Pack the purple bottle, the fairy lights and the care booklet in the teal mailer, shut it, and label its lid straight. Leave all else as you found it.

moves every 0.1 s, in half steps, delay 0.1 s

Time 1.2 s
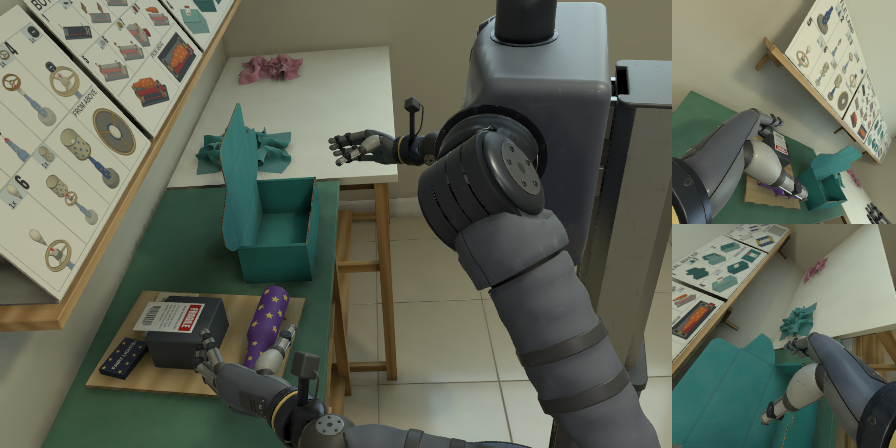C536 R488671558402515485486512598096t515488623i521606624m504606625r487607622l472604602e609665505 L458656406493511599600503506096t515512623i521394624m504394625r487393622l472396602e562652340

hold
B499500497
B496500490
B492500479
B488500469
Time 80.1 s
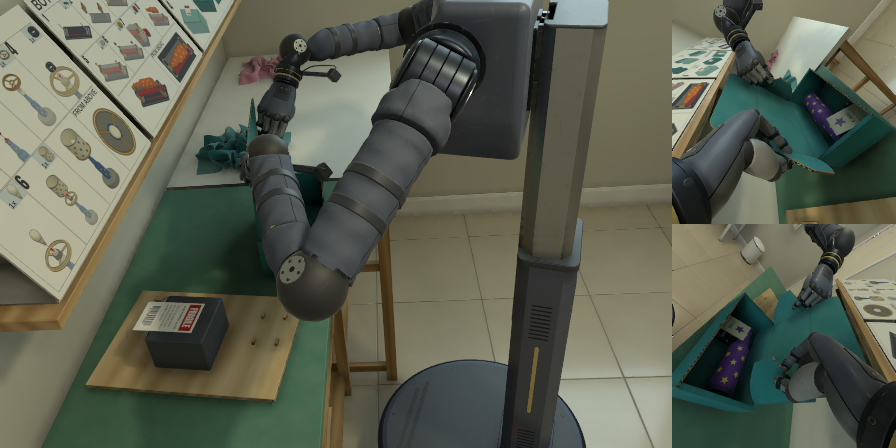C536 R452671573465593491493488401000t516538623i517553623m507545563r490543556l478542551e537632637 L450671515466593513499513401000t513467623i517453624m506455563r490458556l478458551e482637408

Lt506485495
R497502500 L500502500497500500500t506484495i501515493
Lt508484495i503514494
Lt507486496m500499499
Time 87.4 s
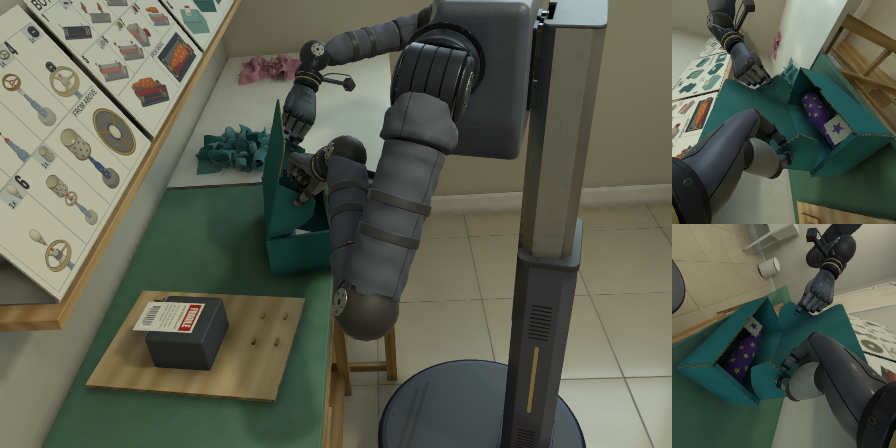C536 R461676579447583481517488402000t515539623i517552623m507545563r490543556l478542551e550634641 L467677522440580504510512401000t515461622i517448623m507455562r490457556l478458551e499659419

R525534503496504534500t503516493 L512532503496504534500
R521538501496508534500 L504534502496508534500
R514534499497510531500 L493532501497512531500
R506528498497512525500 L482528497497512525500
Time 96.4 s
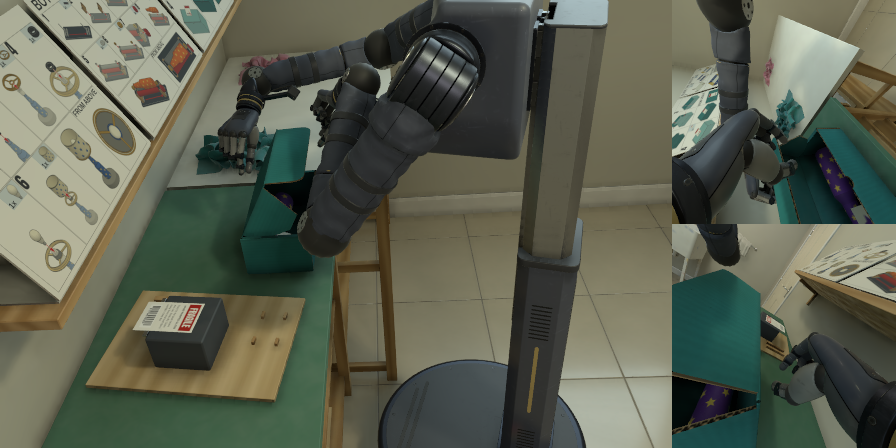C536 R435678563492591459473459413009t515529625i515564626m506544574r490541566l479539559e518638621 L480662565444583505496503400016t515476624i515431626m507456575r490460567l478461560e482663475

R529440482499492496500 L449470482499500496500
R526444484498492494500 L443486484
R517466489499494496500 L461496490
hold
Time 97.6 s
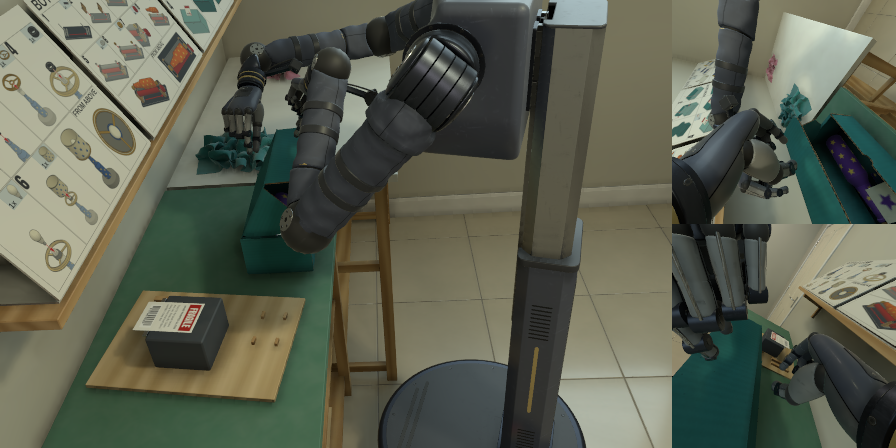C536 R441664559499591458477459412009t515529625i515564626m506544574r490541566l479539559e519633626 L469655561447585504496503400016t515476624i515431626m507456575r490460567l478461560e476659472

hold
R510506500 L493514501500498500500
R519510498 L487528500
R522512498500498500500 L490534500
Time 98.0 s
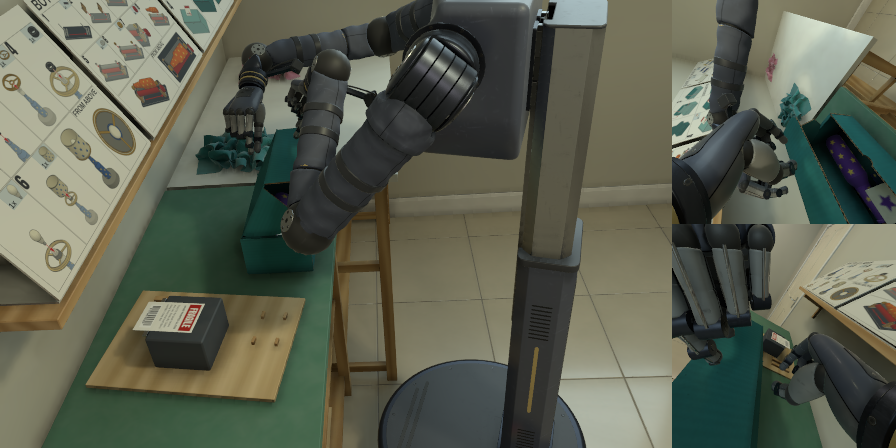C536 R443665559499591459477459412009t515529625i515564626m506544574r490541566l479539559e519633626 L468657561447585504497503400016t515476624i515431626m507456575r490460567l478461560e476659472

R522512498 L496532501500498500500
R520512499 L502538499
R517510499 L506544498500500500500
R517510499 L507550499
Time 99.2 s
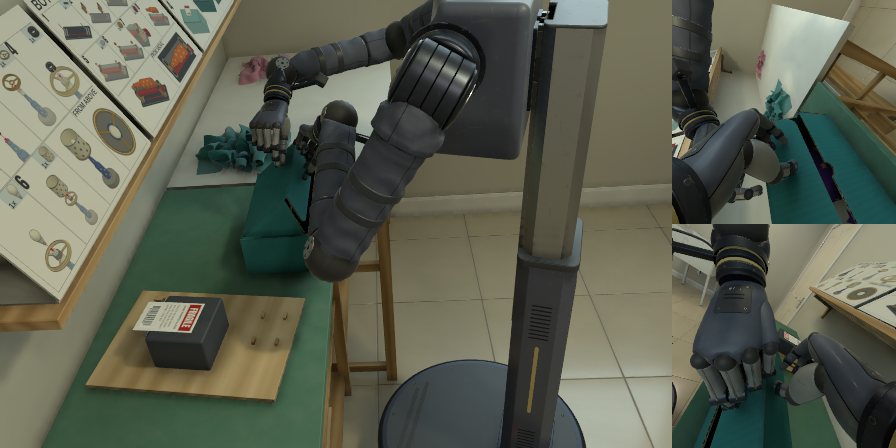C536 R456674558499591459478459411008t514531624i515564626m506544574r490541566l479539559e530637631 L470683562447585503497502400016t516476624i515432626m507456575r490460567l478461560e486666461

R517528499 L507536499
R514528499t503497501 L507534499
R512528498 L512528498
R510526500t503497501 L525506493t498501500i499498500
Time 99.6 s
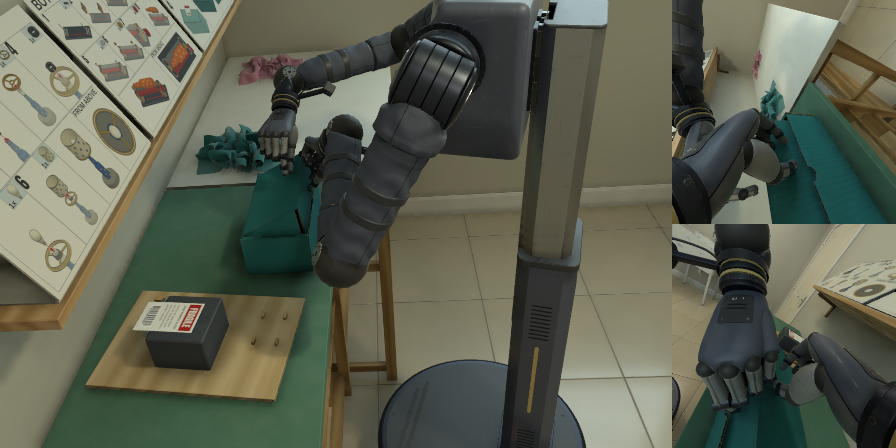C536 R459680558499591459478459411008t514530624i515564626m506544574r490541566l479539559e533639631 L472690561447585503497502400017t516476624i515431626m507456575r490460567l478461560e489668459

R510526500 L540484483t497505500i499494499
R509528498 L540474463500500497500t500512500i500488500e507500474
R509532498t502496501 L529474443501500494500t501514500i500487500
R507534499t501496501 L518476429499500493500m499500500
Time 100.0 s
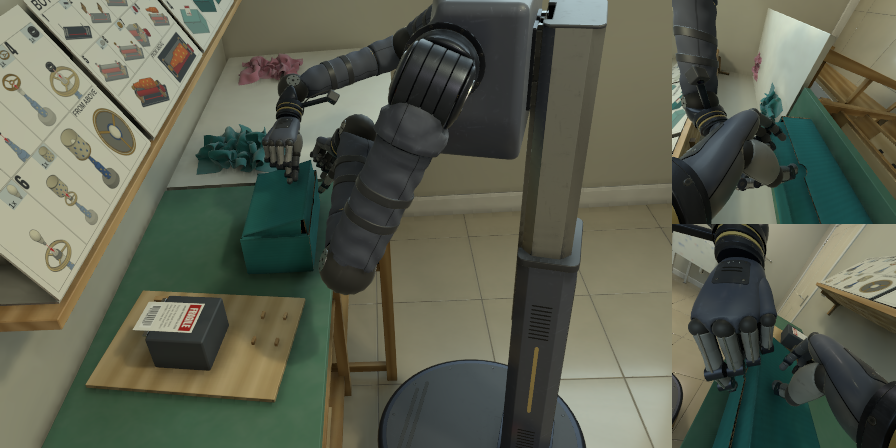C536 R461685558499591458478459411008t516530624i515564626m506544574r490541566l479539559e535641630 L479687556448585504498503400029t514484624i515422625m507456575r490460567l478461560e492669456

R504532499 L514476425499500493500
R502528499 L513476423498500494500t500501500
R500522500 L512478429498500494500
R500514500 L506486457
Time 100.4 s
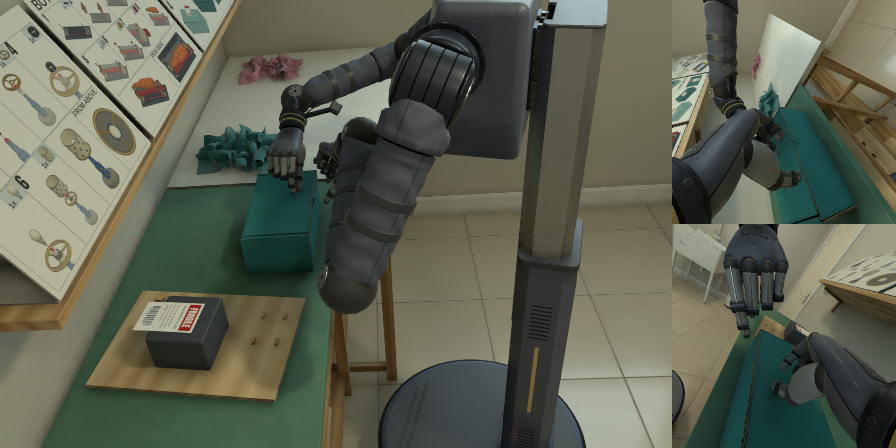C536 R462691558499591458478459411009t516529624i515564626m506544574r490541566l479539559e536644629 L482682540452588503497503400039t515491624i515416625m506456575r490460567l478461560e492666442

R500512500t500497501
L500500500
Rt499497501
hold
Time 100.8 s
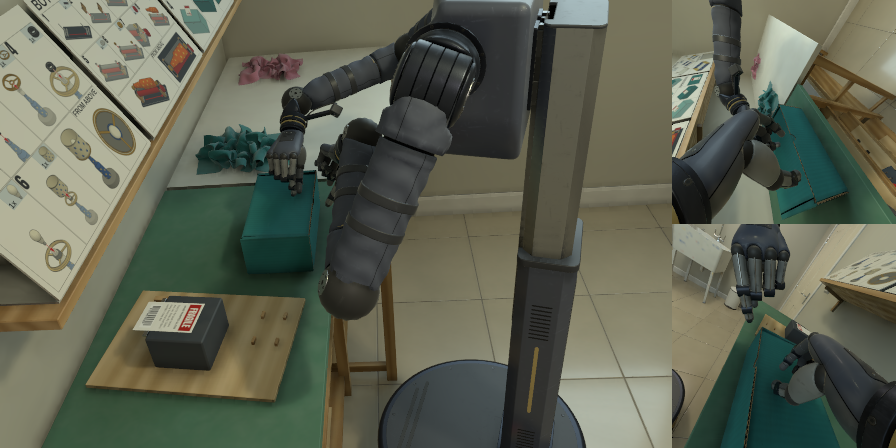C536 R462693558499591459478459411008t516531624i515564626m506544574r490541566l479539559e536644628 L483681536453588503497502400039t515491624i515416625m506456575r490460567l478461560e492664436

Rt499495501
Rt498495501
Rt498494501
L496500501
Rt498494501
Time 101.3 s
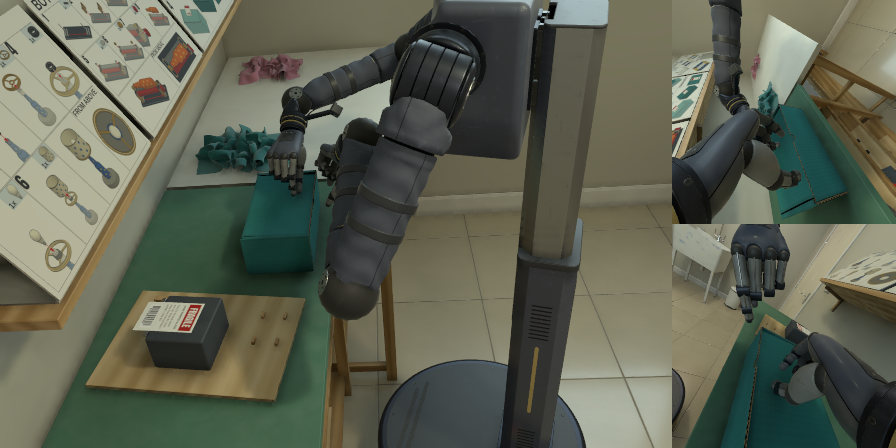C536 R462693558499591459478460411008t516530624i515564626m506544574r490541566l479539559e536644628 L483681536453588503497502400039t515491624i515416625m506456575r490460567l478461560e492665436

hold
hold
R499486498t497485500i500508500 L469502487490492500500t500492500i500509500
R497466500t497474499i500517500 L439504475480484501500t500488500i500512500
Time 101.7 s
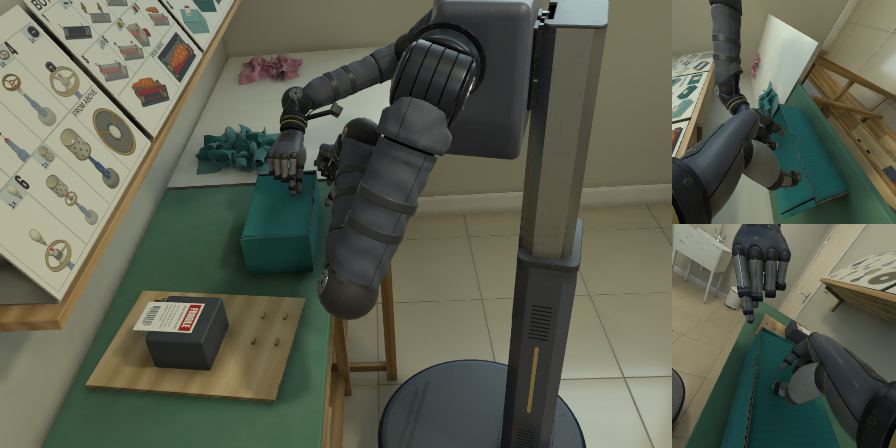C536 R462692558499591459478460411009t516530624i515564626m506544574r490541566l479539559e536644628 L483681536453588503497502400039t515491624i515416625m506456575r490460567l478461560e492664436

R486466508498508501500t499477499i500519500 L419504470474480503500t500489500i500512500
R480478516500516503500t501491500 L414504466470478504500t500490500i500505500
R479488519500520503500t502501500 L414504466468478505500t500498500i500505500
R479488519501522502500t501504500 L414504466470478504500t500497500i500504500
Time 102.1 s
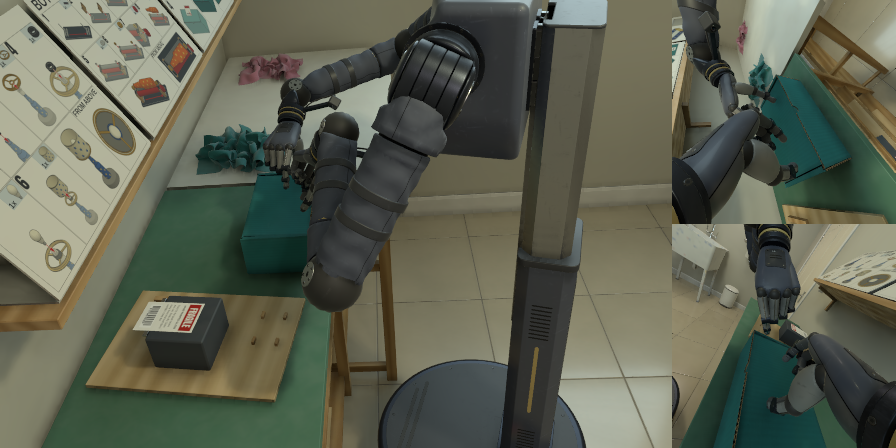C536 R459687560496591459473459413043t514505624i515583626m506544574r490541566l479539559e537642630 L467682529452586481511484402020t515478625i515428625m506457574r490460567l478461560e485662440

R479490519501522502500 L411504466470476504500t500497499i500504499
R477490519501522504500 L410506465470476504500t501486497i501513497m500500498r500500498l500499498
R477490519501520504500 L411508466470478504500t500497499i500503499m500500499r500499499l501500500
R477490519501520502500 L413508465470478504500t501492498i501509498m500500498r500499498l501500499
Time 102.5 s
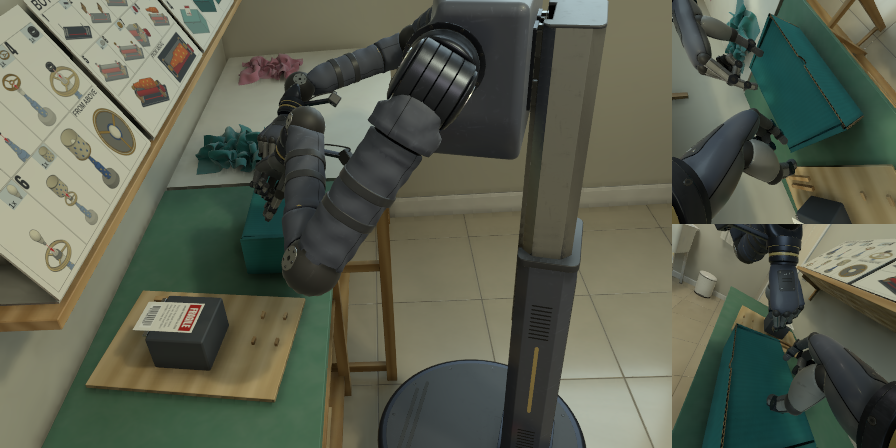C536 R454685564488591461460459418040t515509624i515584626m506544574r490541566l479539559e539641633 L448683520456577454528464411011t515472624i515435624m506457574r490460566l478461559e478658446

R477488519501520502500 L412510463468478505500t500505502i499494502m500500501r500500501l500500501
R478490518500522503500 L412510463471478505500r500500501
R478490518501522504500 L413512462471478505500
R478490518503520503500 L413514459470478504500
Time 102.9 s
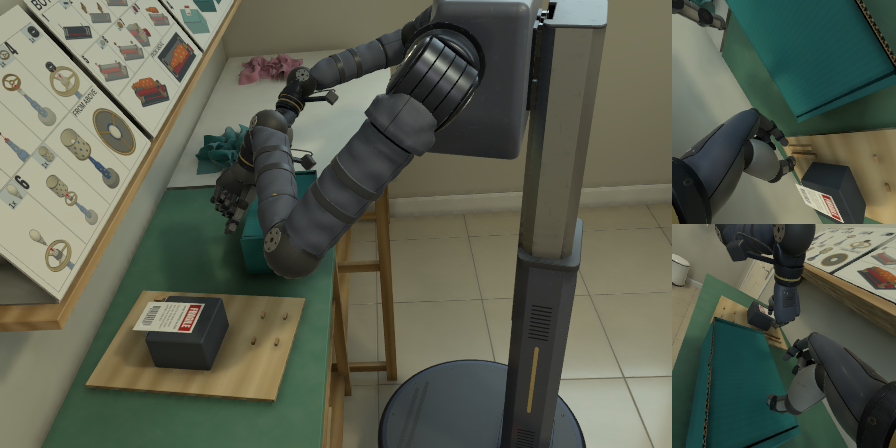C536 R449682568481591464449459425040t515509624i515584626m506544574r490541566l479539559e541639635 L429685512464563431543446428010t515471624i515435625m506457574r490460566l479461559e471653452

R477488519503520503500 L417518457470480504500t500501500
R477490519500520503500 L417520454471480505500
R478490518500522503500 L419524450471478505500
R478490518501522502500 L423528446470478504500
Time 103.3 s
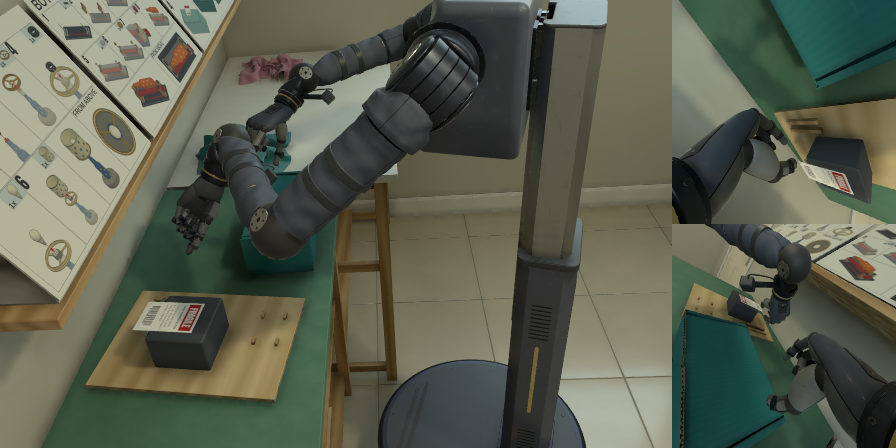C536 R444680572474591468439458433040t515509624i515584626m506544574r490541566l479539559e541637636 L411688502475544414555433449013t515473625i515433626m506457574r490460566l478461560e465649459

R477490516503520503500 L432534441470480504500
R477490516501518504500 L440540435471480505500
R488494510500512503500 L456544435474482506500
L471540441475484504500
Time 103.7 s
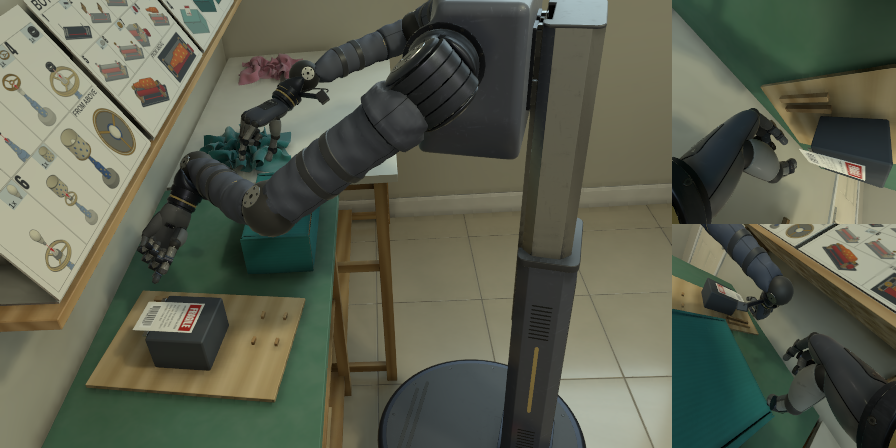C536 R439678576467591473430458442040t515509624i515584626m506544574r490541566l479539559e541634638 L397694489490523403563426476013t515473625i515433626m506457574r490460566l478461560e462645469

L488526463
L496510488497498503500
hold
hold
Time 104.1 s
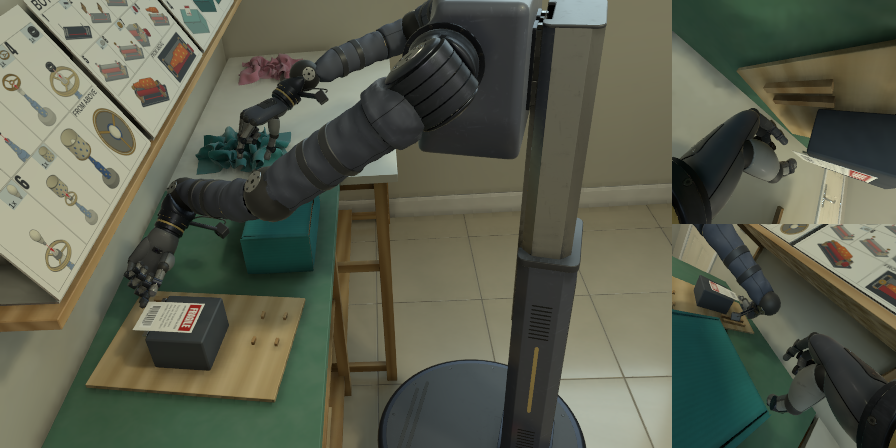C536 R438678577466590473429457444040t515509624i515584626m506544574r490541566l479539559e541634638 L393699480498511401566426490013t515473625i515433626m506457574r490460566l478461560e462643477

hold
hold
L503500500
R501502502
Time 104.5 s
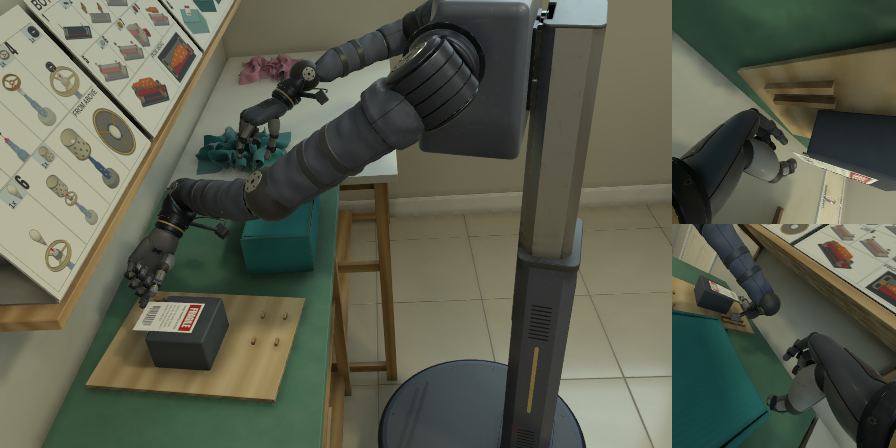C536 R438678576466590473429457444040t515509624i515584626m506544574r490541566l479539559e541634638 L393699481497512401566426489013t515473625i515433626m506457574r490460566l478461560e463643477

R501502502502500499500 L503500500
hold
R500498500500500500500
hold
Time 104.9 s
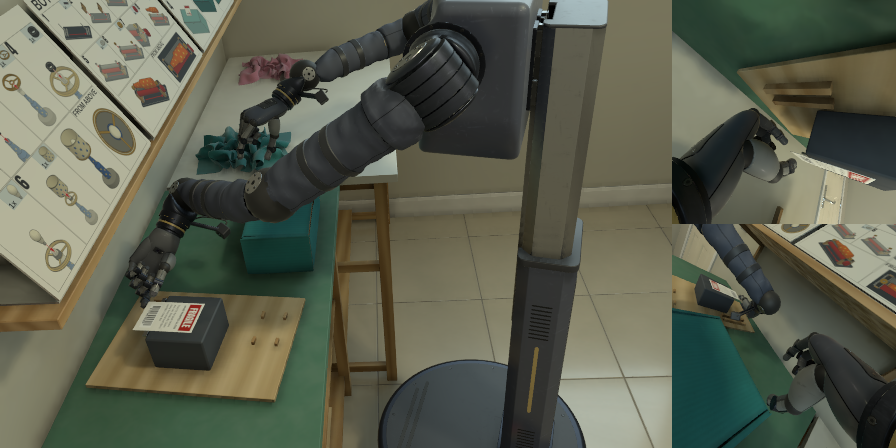C536 R438678577467591474429458444040t515509624i515584626m506544574r490541566l479539559e541634638 L394699481497512401566426489013t515473625i515433626m506457574r490460566l478461560e463644476

R500500500 L502500493
L508500481
L510502471
L512502470
L510500474t500494500i500506500
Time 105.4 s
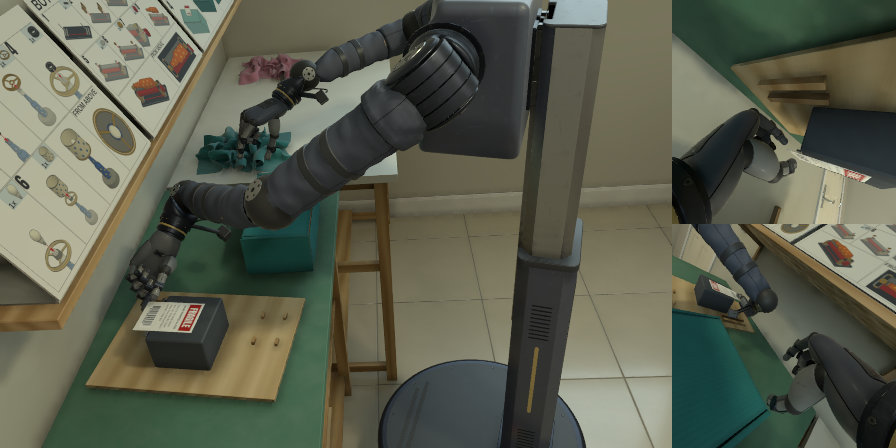C536 R438678577467591474429458444040t515509624i515584626m506544574r490541566l479539559e541634638 L395699477497512401566426489013t515473625i515433626m506457574r490460566l478461560e463645471

L506498485
L503498495t500494500i501507500
L502496499t500495500i501507500
L500492500t500495500i501506500e493492495
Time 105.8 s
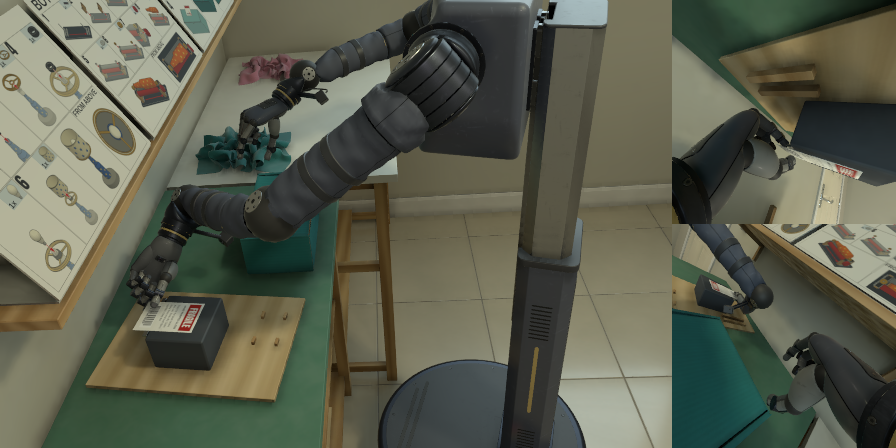C536 R438678577467591474429458444040t515509624i515584626m506544574r490541566l479539559e541634638 L396699474497512401566426489005t515468625i515439626m506457574r490460566l478461560e463646466

L500488500t500495500i501507500
L499488498t500495500i501506500
Lt500495500
L500496500t500497499i500503499
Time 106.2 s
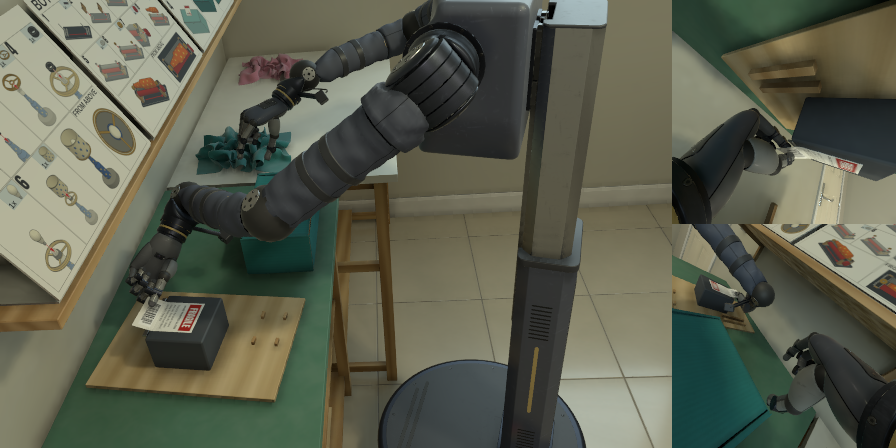C536 R438678577467591474429458444040t515509624i515584626m506544574r490541566l479539559e541634638 L396697474497512401566426489000t515462625i517447626m506457574r490460566l478461560e462645465

Lt500495498i500507498m500500499r500500499l501500499
Lt500494497i501508497m500500497r500500497l501500497
Lt500495498i501506498
L500498500m500500497r500500497l500500497
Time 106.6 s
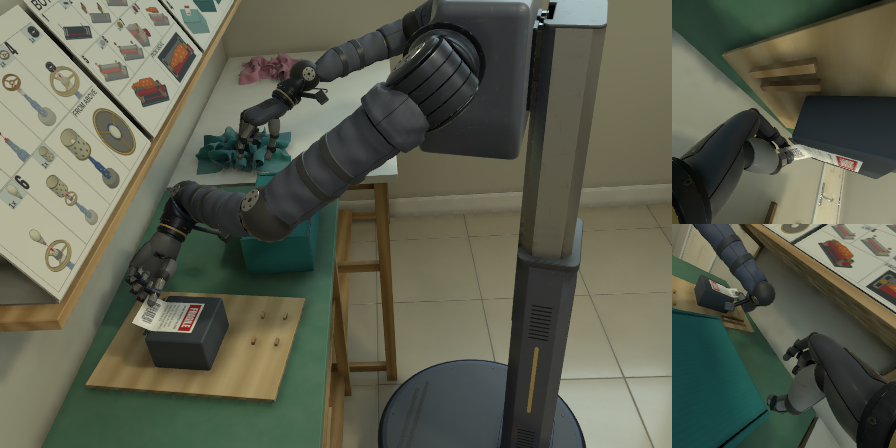C536 R438678577467591474429458444040t515509624i515584626m506544574r490541566l479539559e541634638 L396697474497512401566426489000t515461624i517449626m506457573r490460565l479461558e462645464

L501488502m500500497r500500497
L503476500m500500497l500499498
L506468501500502500500i501504499r500499498
L508464504500504500500
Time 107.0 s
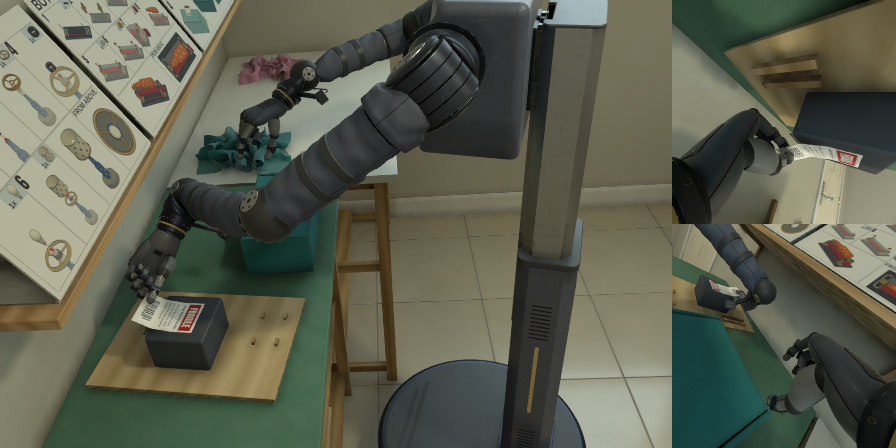C536 R438678577467591474429458444040t515509624i515584626m506544574r490541566l479539559e541634638 L397694473497512401566426489000t515461624i517449625m506456569r490460561l479460555e462645463

L513462507500510500500
L520460509499516498500
L529456510499524498500
L534454511500530500500t501495498
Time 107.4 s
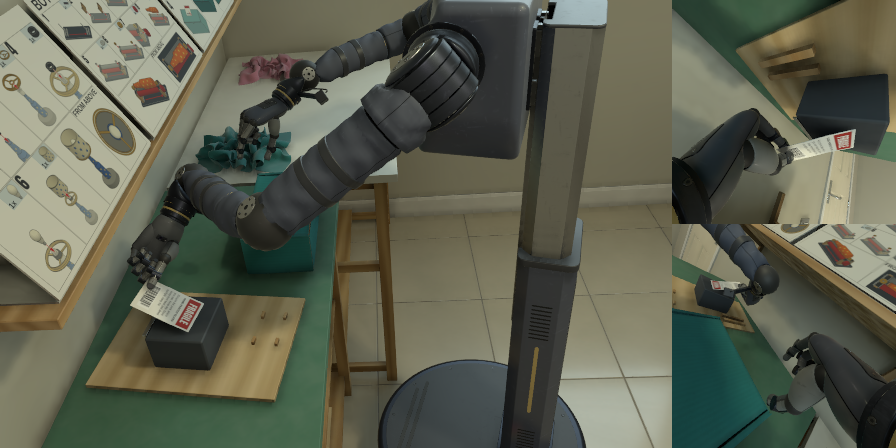C536 R438678577467591474429458444040t515509624i515584626m506544574r490541566l479539559e541634638 L399686475489512401565426484000t515461624i517449626m506457568r490459560l479460555e462644456

L539454510498534501500t501494498i501505498m500499499
L541456506498534501500t501493498i501506498m500499498r500499498l500500499
L542460502499536498500t501492498i501507498m500499498l500499498
L541466500499536498500t501492497i501508497m500500497r500499498
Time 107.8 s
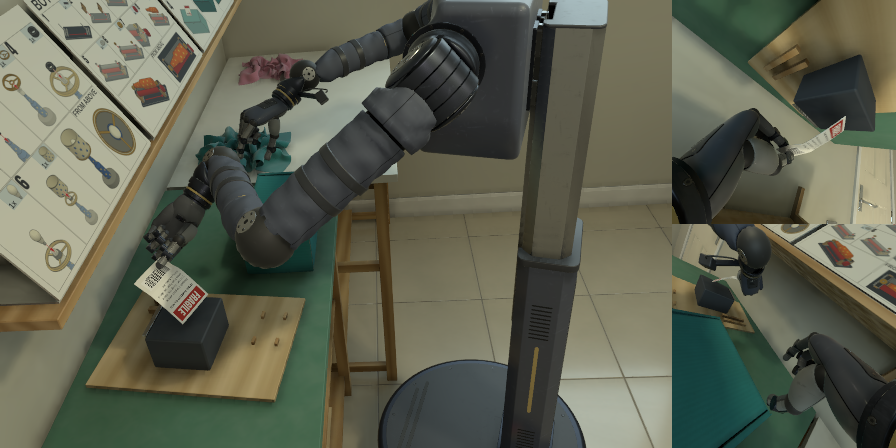C536 R438678577467591474429458444040t515509624i515584626m506544574r490541566l479539559e541634638 L406676477465512407559426468000t515461624i517449625m506456567r490459560l479460554e463642443

L536478510497536500500r499499498l500499498
L529490523498536501500t501492497m500500498r499499498
L525496531497538500500i500505498
L525496534497538500500t501493498i500502499
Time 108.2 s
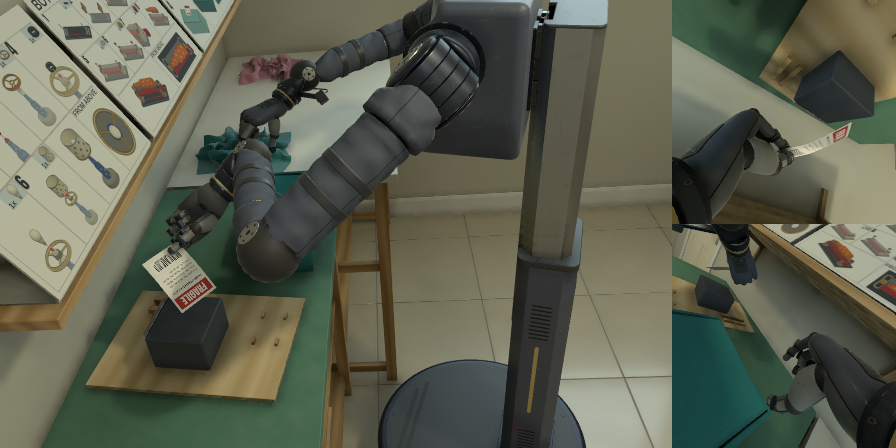C536 R438678577467591474429458444040t515509624i515584626m506544574r490541566l479539559e541634638 L413671480441511420548426454000t515462624i518452625m506456564r490457557l478458552e466640432

L525496531497536500500t501495499i500501500m500500502r500501501l501501501e501486479
L524496530497536500500m500500503r500501502l501501502
L524496530497538500500t501494499i500501500r500501503
L522496531498538501500m500501502l500501502
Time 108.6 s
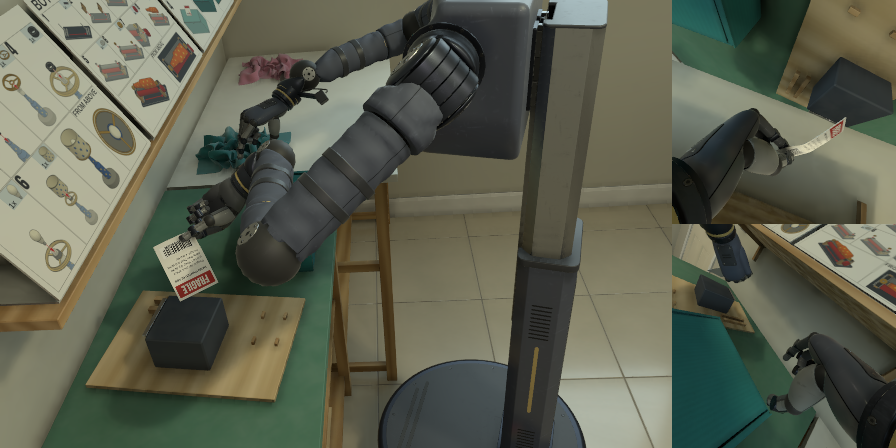C536 R438678577467591474429458444040t515509624i515584626m506544574r490541566l479539559e541634638 L418670488421510439534424444000t515462624i517450625m506456565r490458558l479459553e467637428

L522496531498538501500
L522496531497538500500
L524496530497538500500
L523496528498538501500
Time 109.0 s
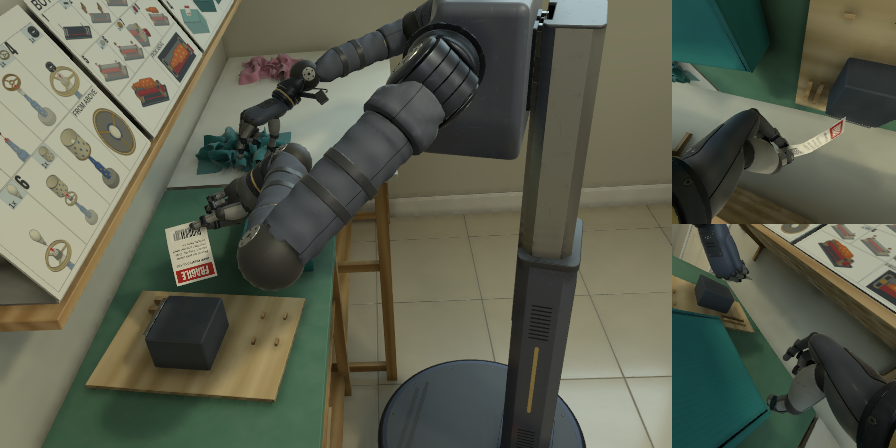C536 R438678577467591474429458444040t515509624i515584626m506544574r490541566l479539559e541634638 L422669496407509464517423438000t515461625i517450625m506456567r490459560l478460555e468635423

L521496529498538501500
L519496531497538500500
L519496531497538500500
L521496529497538500500
